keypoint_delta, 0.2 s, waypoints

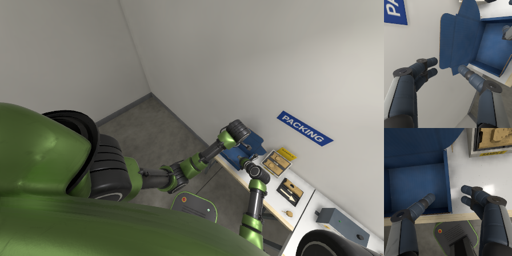R 364 863 267, 34 89 31, 67 0 -74, 50, tips 0 -34 145, 12 33 146, -12 33 146. L 287 646 362, 58 61 53, -46 79 -41, 39, tips 0 29 145, 12 -28 147, -12 -28 147. Base. Camera 964, 0 84 54, 100 0 0

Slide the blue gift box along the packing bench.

R500500500496500503502500497t500500500i500500500m500500500 L508502500500503497504496501t500500500i500500500m500500500 B500500500
